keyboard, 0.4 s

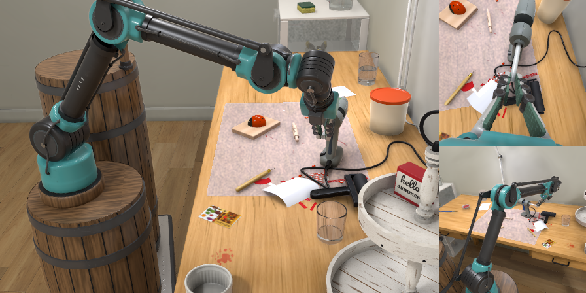R 240 576 1118, 21 83 51, 92 1 -39, 11. Camera 733, -2 47 88, 100 5 0

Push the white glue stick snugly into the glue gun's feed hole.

> d2 w1 i3 j5 x11
